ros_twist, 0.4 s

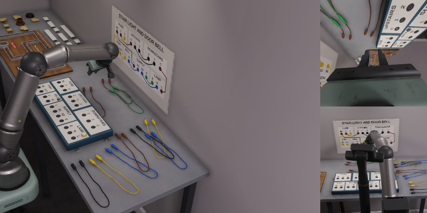R 536 216 162, -11 60 -79, -99 -17 1, 26. Base. Camera -153 -1265 1168, 49 64 -59, 83 -55 9

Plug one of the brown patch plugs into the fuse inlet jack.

twist: {linear: {x: 0.018, y: 0.069, z: -0.184}, angular: {x: 0.46, y: -0.03, z: -0.94}}
gripper: {position: 0.026}
cmd_vel: {linear: {x: 0.000, y: 0.000}, angular: {z: 0.000}}
